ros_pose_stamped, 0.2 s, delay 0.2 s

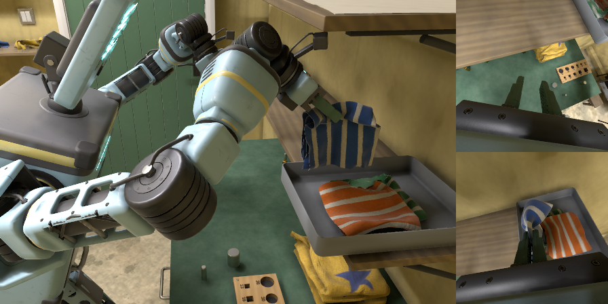R 638 -149 1328, 77 1 -63, 0 -100 -1, 4. L 484 222 1256, 53 -31 -79, -50 -87 0, 30. Base. Camera 357 -795 1600, 10 88 -47, 99 -11 0
right_pose: {position: {x: 0.6384, y: -0.1490, z: 1.3277}, orientation: {x: -0.903, y: 0.003, z: -0.429, w: 0.006}}
right_gripper: {position: 0.0044}
left_pose: {position: {x: 0.4843, y: 0.2224, z: 1.2560}, orientation: {x: 0.914, y: -0.245, z: 0.311, w: 0.085}}
left_gripper: {position: 0.0301}
base: {forward: 0.0000, left: 0.0000, turn_left: 0.000}

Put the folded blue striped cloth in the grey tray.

right_pose: {position: {x: 0.6773, y: -0.1601, z: 1.3123}, orientation: {x: -0.909, y: 0.010, z: -0.417, w: 0.020}}
right_gripper: {position: 0.0010}
left_pose: {position: {x: 0.4843, y: 0.2226, z: 1.2560}, orientation: {x: 0.914, y: -0.245, z: 0.311, w: 0.085}}
base: {forward: -0.0001, left: 0.0001, turn_left: 0.000}
